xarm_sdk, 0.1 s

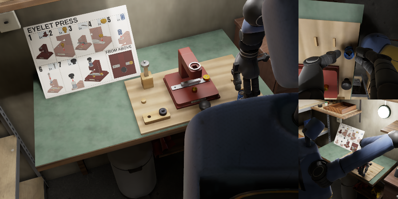R 580 -12 54, 0 0 -100, -94 -35 0, 42, tips 0 -33 176, 15 31 178, -15 31 178. Base. Camera -296 183 932, 68 13 -72, 9 -99 -9
arm.set_servo_cartesian([579.6, -11.8, 53.9, 179.8, 0.1, -69.4])
arm.set_gripper_position(233)
arm.move_thumb(0.0, -33.0, 176.1)
arm.move_index(15.2, 31.2, 177.7)
arm.move_middle(-15.2, 31.3, 177.8)
base.move(0.0, 0.0, 0.0)

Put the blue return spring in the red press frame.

arm.set_servo_cartesian([577.9, -12.3, 49.3, 180.0, 0.1, -69.4])
arm.set_gripper_position(234)
arm.move_thumb(0.0, -32.8, 176.1)
arm.move_index(15.2, 31.2, 177.6)
arm.move_middle(-15.2, 31.4, 177.7)
